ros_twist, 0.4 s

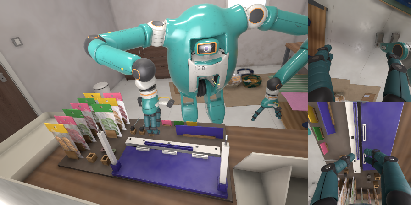R 449 -284 907, -2 -1 -100, 96 -29 -1, 22, tips 0 -20 145, 12 18 146, -12 19 147. L 116 364 588, 0 0 -100, -1 -100 0, 126, tips 0 75 145, 12 -74 147, -12 -74 147. Base. Camera 909 -218 1298, -85 -10 -52, -1 98 -18

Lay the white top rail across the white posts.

right_twist: {linear: {x: -0.011, y: 0.066, z: -0.134}, angular: {x: 0.00, y: 0.00, z: 0.00}}
right_gripper: {position: 0.021}
right_thumb: {thumb_x: 0.000, thumb_y: 0.000, thumb_z: 0.000}
right_index: {index_x: 0.000, index_y: 0.000, index_z: 0.000}
right_middle: {middle_x: 0.000, middle_y: 0.000, middle_z: 0.000}
left_twist: {linear: {x: 0.000, y: 0.000, z: 0.000}, angular: {x: 0.00, y: 0.00, z: 0.00}}
left_gripper: {position: 0.126}
left_thumb: {thumb_x: 0.000, thumb_y: 0.000, thumb_z: 0.000}
left_index: {index_x: 0.000, index_y: 0.000, index_z: 0.000}
left_middle: {middle_x: 0.000, middle_y: 0.000, middle_z: 0.000}
cmd_vel: {linear: {x: 0.000, y: 0.000}, angular: {z: 0.000}}
